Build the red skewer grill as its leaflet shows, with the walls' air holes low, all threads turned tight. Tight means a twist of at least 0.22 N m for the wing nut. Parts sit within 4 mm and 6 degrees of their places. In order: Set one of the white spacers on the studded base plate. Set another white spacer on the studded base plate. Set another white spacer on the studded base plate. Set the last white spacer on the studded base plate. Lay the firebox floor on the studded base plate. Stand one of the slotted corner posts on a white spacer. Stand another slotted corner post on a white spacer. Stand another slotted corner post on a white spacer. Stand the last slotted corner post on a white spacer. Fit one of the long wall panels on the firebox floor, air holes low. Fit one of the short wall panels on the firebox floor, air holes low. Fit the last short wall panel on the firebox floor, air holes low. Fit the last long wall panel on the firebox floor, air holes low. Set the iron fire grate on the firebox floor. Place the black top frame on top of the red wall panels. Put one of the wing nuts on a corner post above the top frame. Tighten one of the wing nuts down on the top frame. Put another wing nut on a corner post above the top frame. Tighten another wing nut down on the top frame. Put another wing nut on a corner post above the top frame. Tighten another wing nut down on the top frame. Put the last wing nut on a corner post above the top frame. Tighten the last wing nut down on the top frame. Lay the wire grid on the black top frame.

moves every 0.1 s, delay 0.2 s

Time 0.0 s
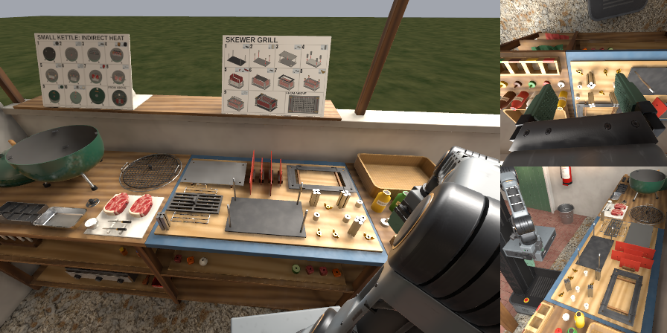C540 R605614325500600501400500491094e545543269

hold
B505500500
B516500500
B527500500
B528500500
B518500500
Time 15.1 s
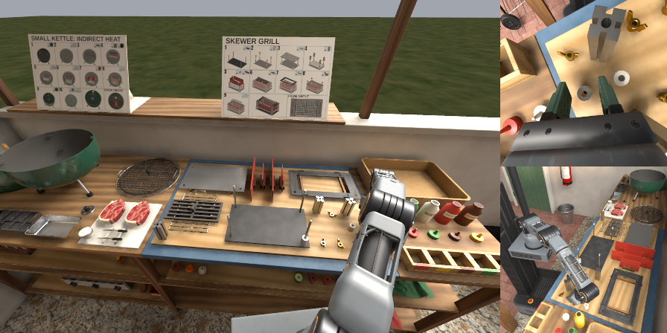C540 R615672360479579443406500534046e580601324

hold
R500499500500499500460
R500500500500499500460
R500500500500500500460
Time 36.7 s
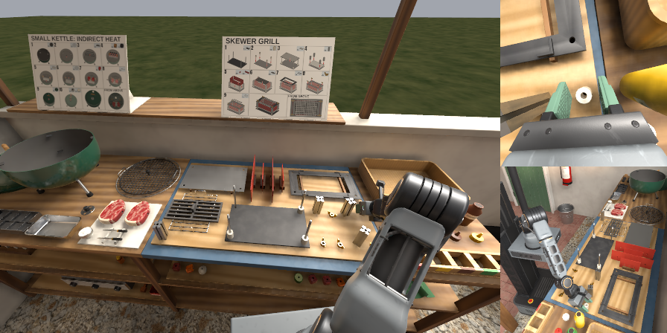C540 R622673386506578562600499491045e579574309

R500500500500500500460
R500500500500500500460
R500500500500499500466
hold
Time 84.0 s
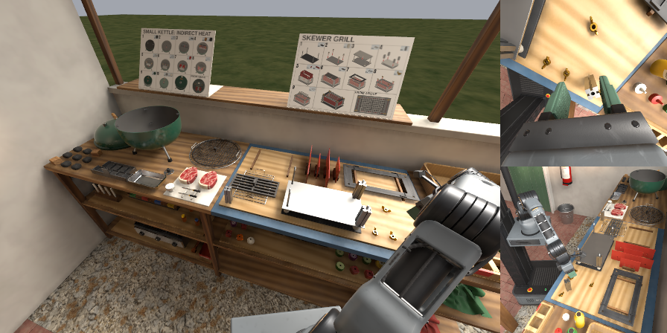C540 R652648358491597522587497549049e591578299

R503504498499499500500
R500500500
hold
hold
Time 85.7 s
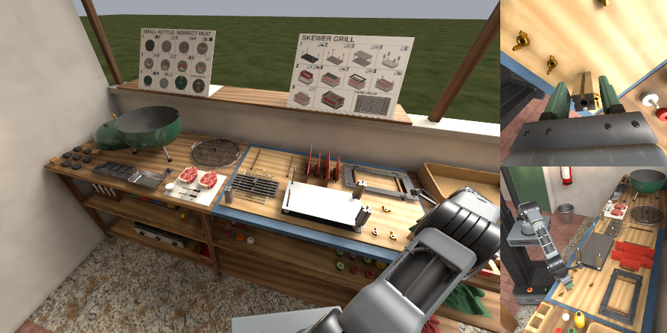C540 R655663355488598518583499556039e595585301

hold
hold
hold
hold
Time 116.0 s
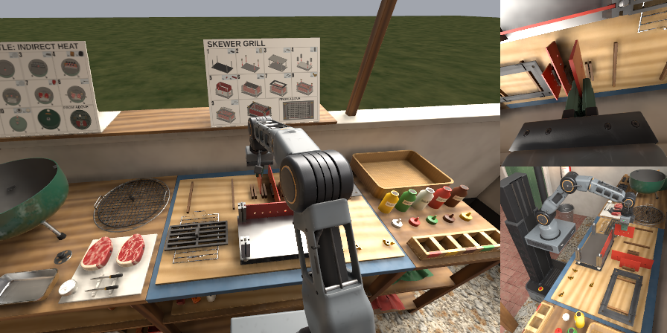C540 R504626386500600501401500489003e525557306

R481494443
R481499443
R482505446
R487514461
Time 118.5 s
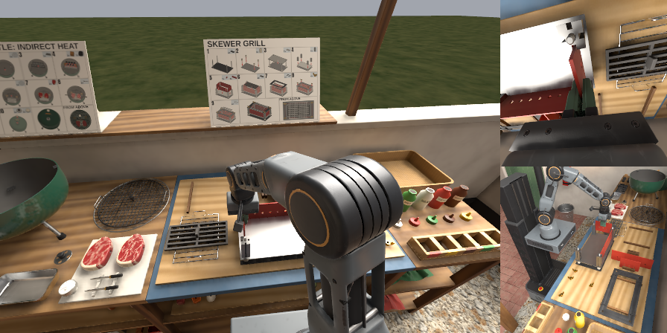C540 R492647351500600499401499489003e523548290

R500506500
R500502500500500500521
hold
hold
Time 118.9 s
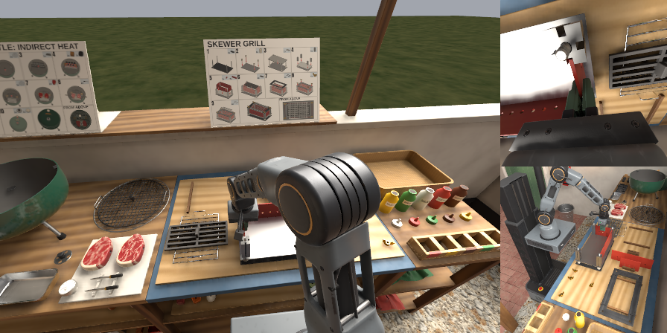C540 R492653351499600500401499489003e522549292

hold
hold
hold
hold
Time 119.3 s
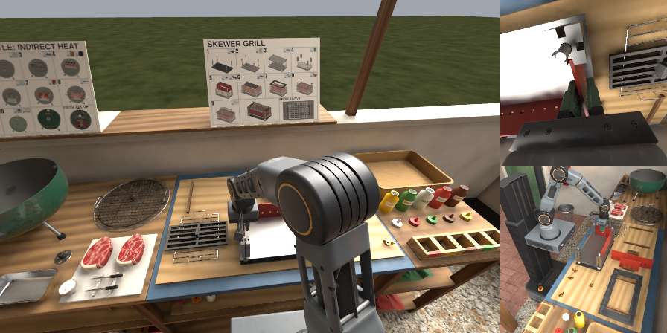C540 R492653351500600499401499489022e522550292

hold
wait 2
R500488500
R501476502
R506468508
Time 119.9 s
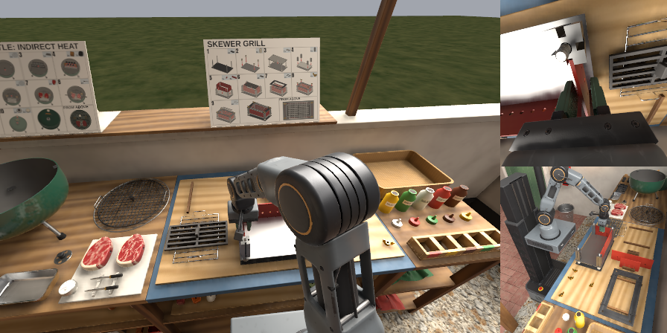C540 R492653351500600499401499489024e522549291

R513466518500500500506
R521474531
R528486542
R532496548500500500500
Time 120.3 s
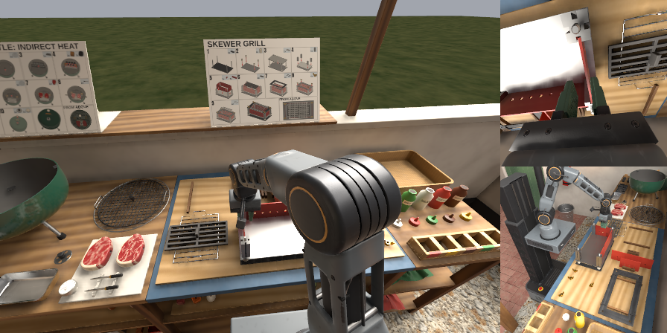C539 R497638358499600500401499489024e526548290

R533500548
R533504548
R532507548
R532509547
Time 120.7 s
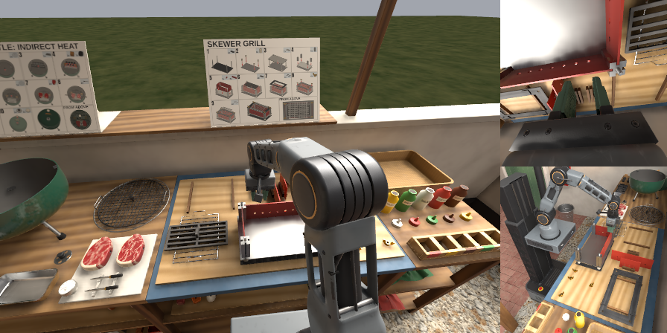C540 R509637376499600499401499489030e528554303

R532510547
R532513547
R531516547
R530519546
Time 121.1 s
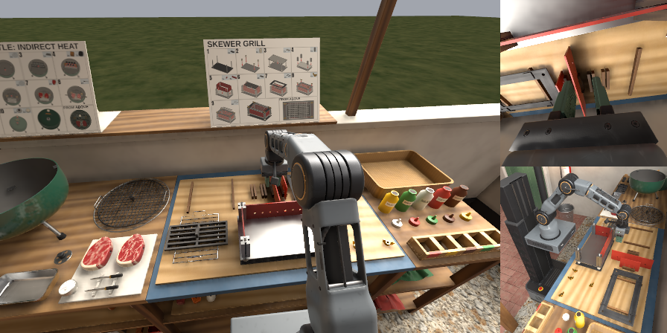C540 R523640396499600499401499489030e532566318

R527522542
R520523531
R512521519
R505513508
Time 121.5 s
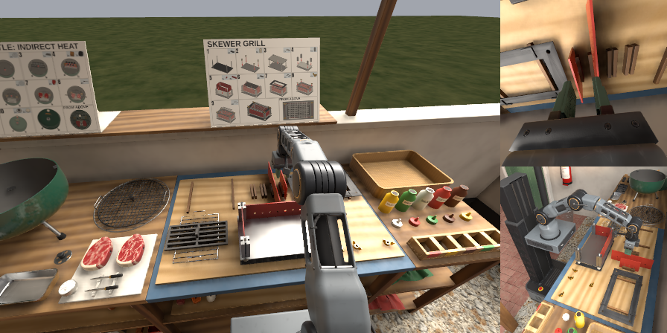C540 R536648414499600499401499489030e537586332

hold
hold
hold
R500511501501500500500
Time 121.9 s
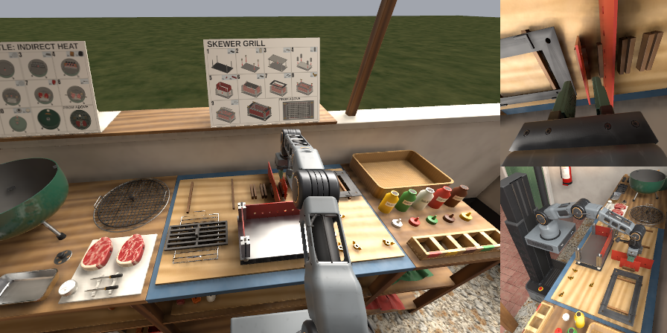C540 R538653417499600500401499489030e538590334

R500522501
R500527500
R500523500
R500515500
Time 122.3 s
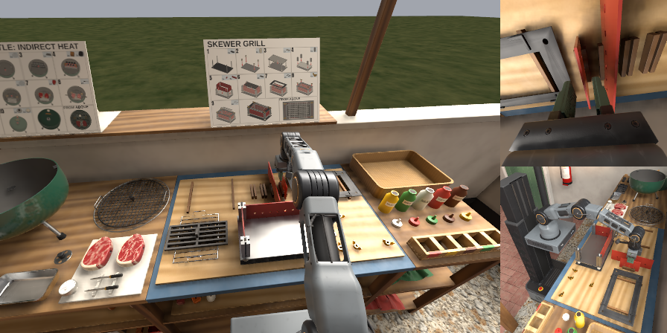C540 R538659418499600500401499489030e538592335

hold
R500500500
R500500499500500499470
hold
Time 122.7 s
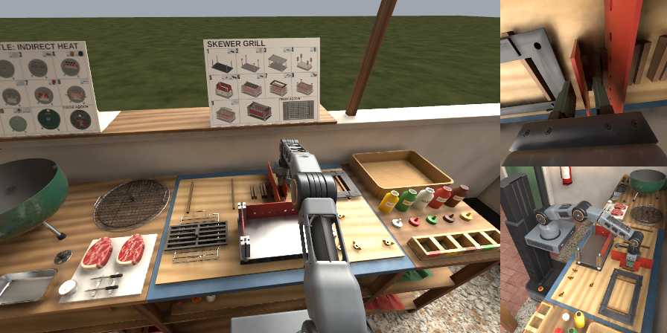C540 R538664418499600501401499489030e538593335

hold
hold
hold
hold
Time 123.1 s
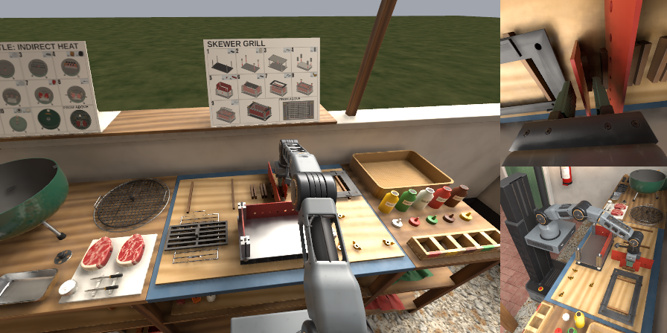C540 R538664418500600500401500489027e537593335

hold
hold
hold
hold
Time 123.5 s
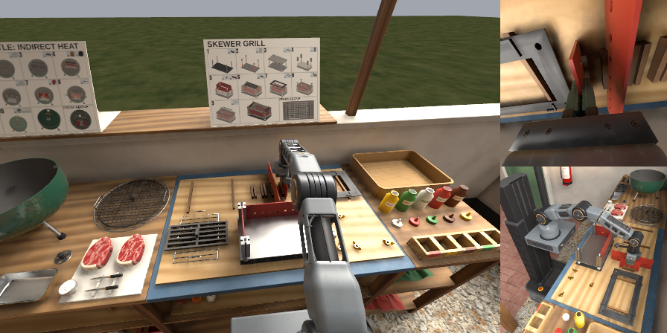C540 R538664418500600501401500489003e537593335

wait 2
R500488500
R500476500
R500466500
R500463499
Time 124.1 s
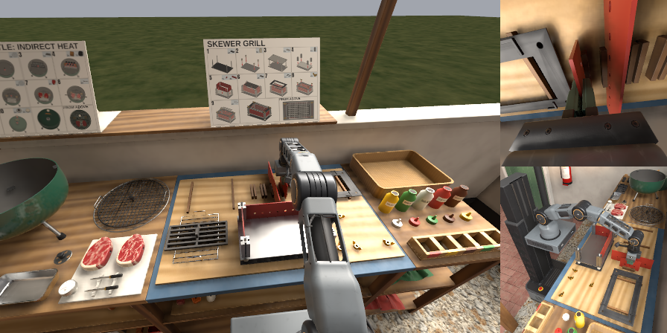C540 R538659418500600501401500489003e537591334

R502458496
R505455489
R510457476
R515461463
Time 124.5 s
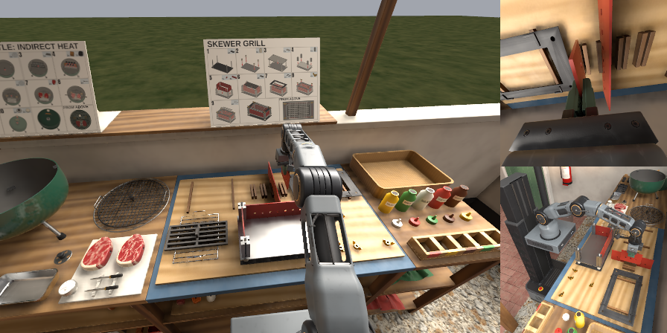C540 R539642415500600501401500489003e538583331

R519468453
R521475449
R521482447
R522486447
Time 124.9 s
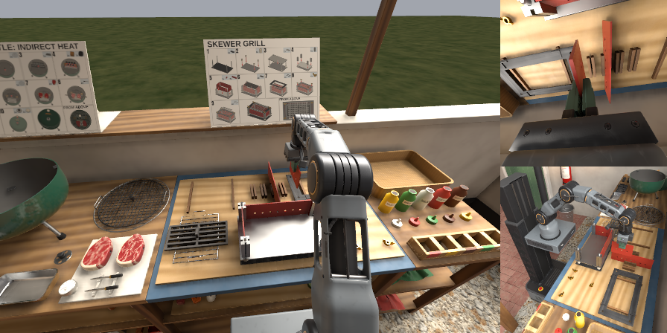C540 R546628397500600501401500489003e540562314

R523490446
R522493445
R522499446
R521505450
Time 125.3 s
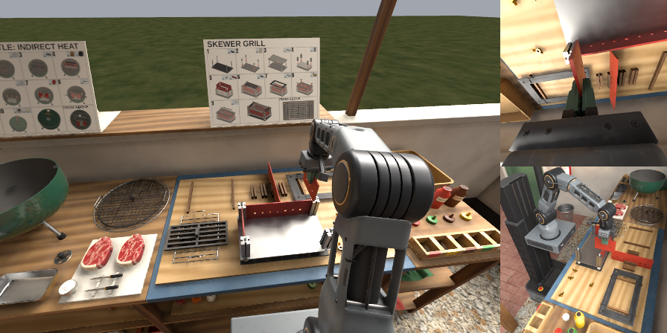C540 R556623374500600501401500489003e542549293

R515514464
R508518480
R504514493
hold
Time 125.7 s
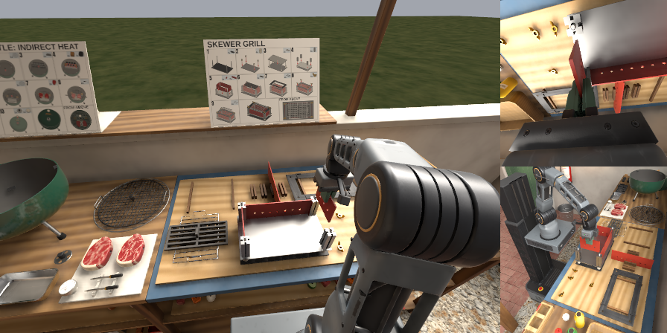C540 R562628359500600501401500489003e542545283

hold
hold
R500503500
R500507500
R499508500
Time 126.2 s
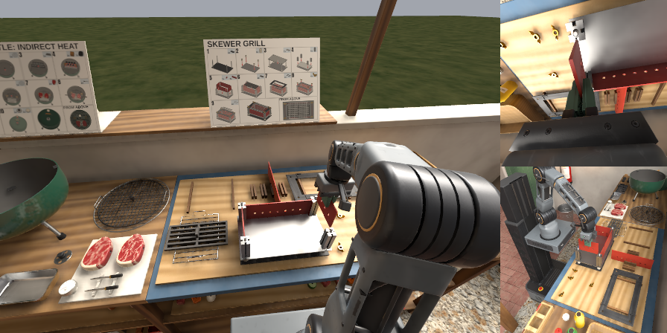C540 R562629358501600501401501489003e543545283

R499507500
R500507500
R500507500
hold
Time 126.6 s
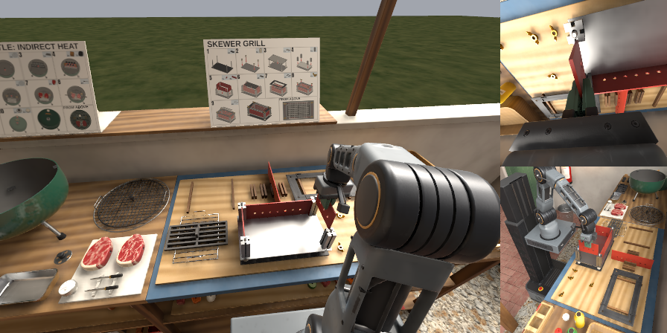C540 R562633358501600501401501489003e543545284

R500501500
hold
hold
R500513500
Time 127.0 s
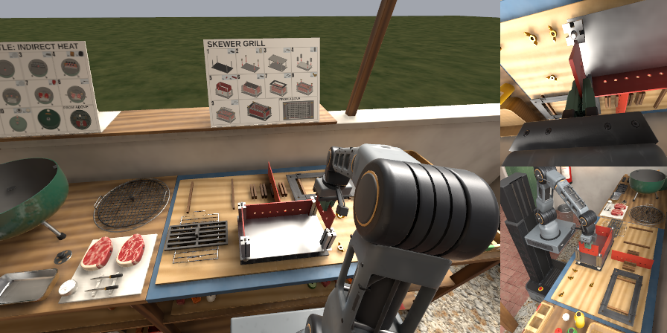C540 R562634358501600501401501489003e543546285

R500528500
R500537501
R500536500
R500527500
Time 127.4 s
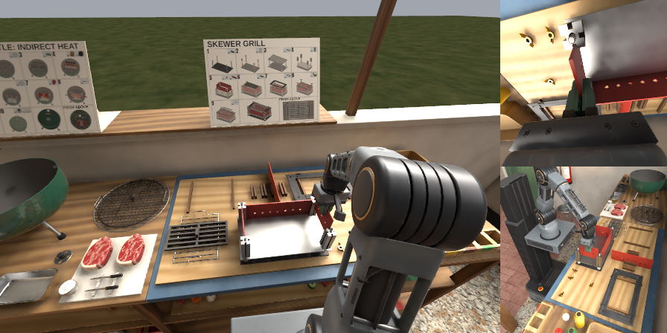C540 R562645358500600500401501489003e544547290

R500516500
R500506500
R500501499500499500521
hold
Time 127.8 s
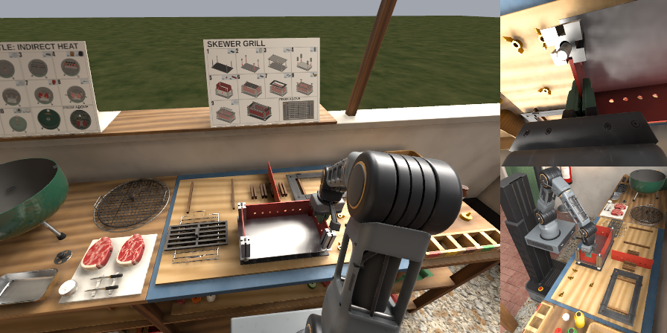C540 R562653358501600501401501489003e545549294

R500500500
hold
hold
hold
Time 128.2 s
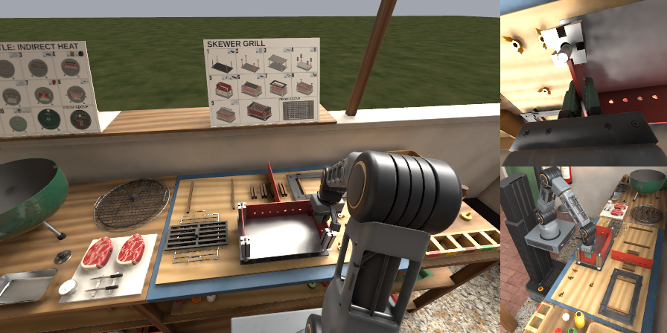C540 R562653358501600501401501489023e545549294

hold
hold
R500488500
R499476501
R495466508
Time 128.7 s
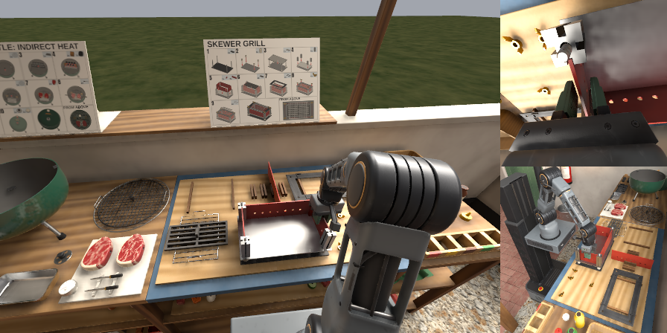C540 R562652358501600500401501489024e545549293

R489465519500500500506
R480474533
R473487543
R470498549
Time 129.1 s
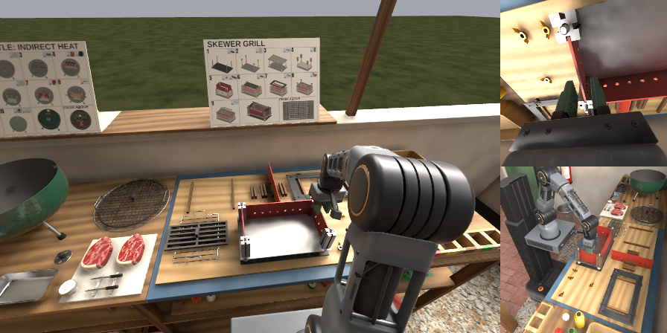C540 R559638364501600501401501489024e543548292

R469503550
R469508549500501501500
R469511549
R470514549
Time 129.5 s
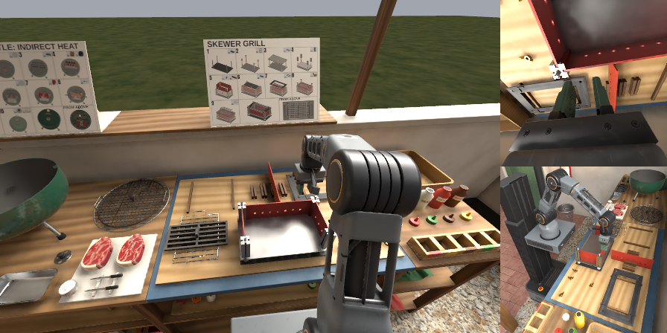C540 R546637384501600500401501489030e540557308

R470516548
R471520546
R474523543
R481524531
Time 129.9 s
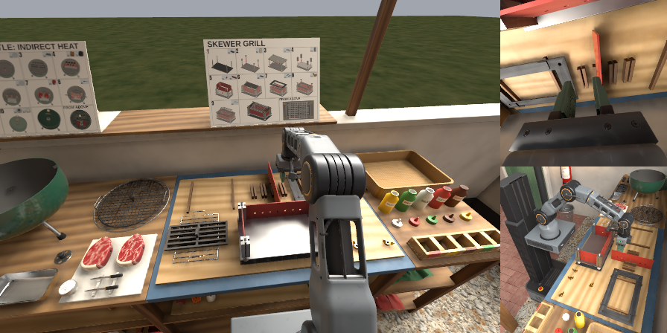C540 R533643405500600500401500489030e535574325

R489522519
R495513508
R499506503
hold
